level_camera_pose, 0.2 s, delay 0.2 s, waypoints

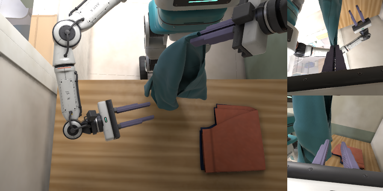R 18 865 168, 95 18 26, 26 0 -97, 37. L 133 566 290, -63 77 13, -24 -3 -97, 3. Base. Camera 1193, 0 97 25, 100 0 0
R504716292595518526526500403037 L533641323437577513476497403003 B500500500

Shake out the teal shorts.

R504716292595518525526500403037 L533641322437577513475496403003
